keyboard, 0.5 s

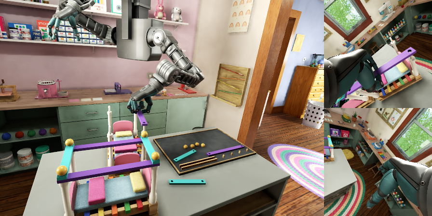R -448 -10 867, 0 100 0, -56 0 -83, 96, tips 15 -12 123, 21 106 124, 4 106 125, -13 107 122. L -80 284 690, -3 100 -1, 96 3 27, 7, tips 18 -31 106, 18 -62 108, 6 -45 63, -10 -43 56. Base. Camera 507, 2 34 94, 100 -6 0

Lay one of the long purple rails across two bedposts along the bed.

L> f3 x7
